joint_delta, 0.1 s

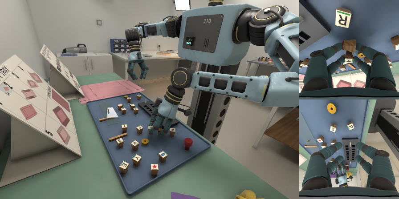R joints 64 78 -76 137 -90 70 56, 334 -180 152, 0 34 -94, -100 0 0, 30, tips 19 -23 131, 19 23 131, -19 23 131, -19 -23 131. L joints 45 53 -75 122 -136 70 129, 419 135 43, 30 -17 -94, 50 87 0, 22, tips 18 19 130, 19 -20 130, -19 -15 129, -19 15 129. Torso joints 727. Base. Camera 671 471 374, -49 -75 -44, -85 52 6

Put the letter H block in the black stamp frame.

R500500500500500500500501t500500500i500501501m500500500r500500500 L494494496490491492500485t500485494i500524489m500519491r500480491 B500500500
